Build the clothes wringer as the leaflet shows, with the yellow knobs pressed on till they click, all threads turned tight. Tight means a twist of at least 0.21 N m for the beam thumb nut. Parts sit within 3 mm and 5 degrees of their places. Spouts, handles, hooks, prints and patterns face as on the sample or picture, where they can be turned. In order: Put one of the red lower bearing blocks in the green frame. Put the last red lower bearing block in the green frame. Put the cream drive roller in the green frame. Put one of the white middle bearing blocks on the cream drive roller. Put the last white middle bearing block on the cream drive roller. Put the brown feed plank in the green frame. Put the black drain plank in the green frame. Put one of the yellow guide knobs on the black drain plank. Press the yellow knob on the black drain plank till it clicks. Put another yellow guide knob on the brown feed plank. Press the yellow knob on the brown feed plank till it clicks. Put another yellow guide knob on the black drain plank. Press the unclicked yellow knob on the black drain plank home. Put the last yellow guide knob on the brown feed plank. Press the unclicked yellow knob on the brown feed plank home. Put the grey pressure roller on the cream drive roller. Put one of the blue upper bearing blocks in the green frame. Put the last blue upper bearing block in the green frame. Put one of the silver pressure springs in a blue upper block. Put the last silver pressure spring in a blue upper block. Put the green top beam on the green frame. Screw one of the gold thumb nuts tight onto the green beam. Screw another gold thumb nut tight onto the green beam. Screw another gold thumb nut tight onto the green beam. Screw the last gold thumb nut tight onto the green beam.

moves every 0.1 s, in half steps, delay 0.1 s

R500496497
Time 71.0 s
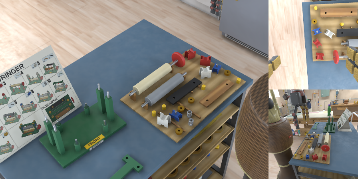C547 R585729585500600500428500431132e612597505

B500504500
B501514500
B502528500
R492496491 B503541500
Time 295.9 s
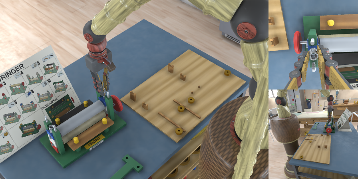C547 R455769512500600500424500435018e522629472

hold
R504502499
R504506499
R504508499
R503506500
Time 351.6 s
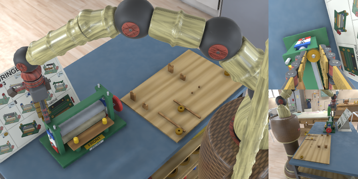C547 R403768477500600501457499590028e494647454

hold
hold
R507496497499520498500
R507496497499536498500
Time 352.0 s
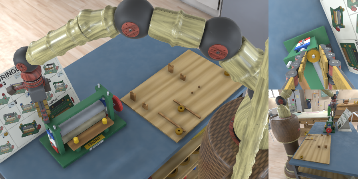C547 R403768477500600501464499593027e494647454

R509496498499530498500
hold
hold
R507496497500504500510
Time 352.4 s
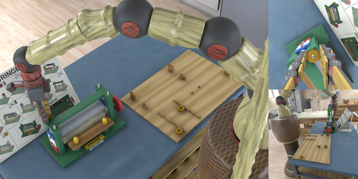C547 R403768477500600500480500598028e494647455

R507496497500504500508
hold
hold
hold
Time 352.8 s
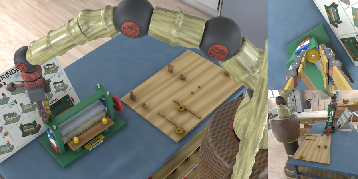C547 R403768476499600500480500598029e494647455

hold
R504494502
R503482500
R503464500
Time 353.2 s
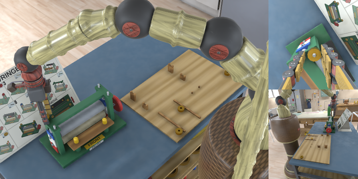C547 R403767476500600500481500598036e494647455

R502434499
R510412502
R535410515500496500500
R569428532499492498500
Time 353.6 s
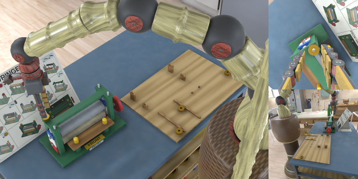C547 R403756476500600500481500598036e497641454

R596468546499490498500
R611506555500486500500
R618530554499484498500
R614528555499482498500
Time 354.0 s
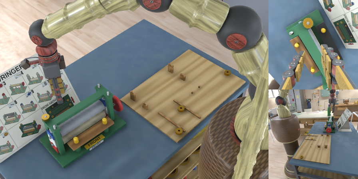C547 R422749485500600500474500597036e510627457

R615528554500480497500
R618528554502480499500
R618526554502478499500
R616526555502478499500
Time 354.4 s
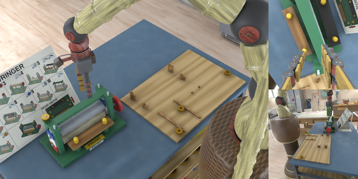C547 R449756499500600500459500591036e524620464

R615526556500476500500
R616528555499476498500
R616528555500474497500
R615528554502474499500
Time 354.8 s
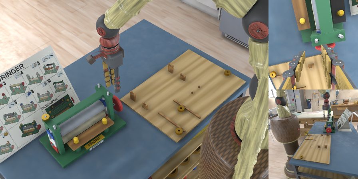C547 R470762509499600499445500584036e532618469

R614526555502474499500
R615528554502474499500
R616528555502472499500
R616528555502472499500
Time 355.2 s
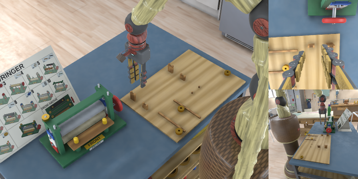C547 R494769521499600500430500572036e542617476

R615526556502474499500
R616528555502474499500
R616528555502474499500
R615528556502474499500
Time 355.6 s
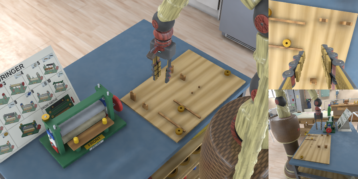C547 R518775533499600500417499556036e552619485

R615528556500474497500
R615528556500476497500
R614528555502478499500
R614528555502478499500
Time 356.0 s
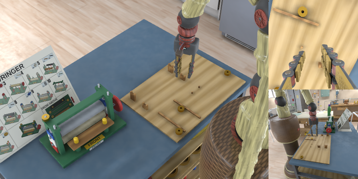C547 R543782545499600499408500540036e563623495

R614528555502478499500
R614528555502480499500
R614528555503482497500
R611528555503482497500
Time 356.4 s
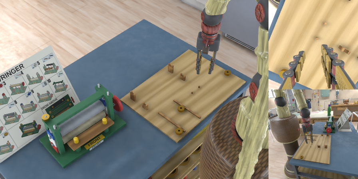C547 R567789556499600499403499525036e576629505

R603524551502486499500
R593522546500488497500
R570516533502492496500
R546510522503496497500
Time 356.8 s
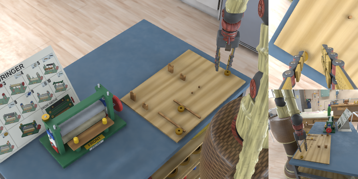C547 R589795567499600499401499514036e589637513

R522500511
R507498502
hold
hold
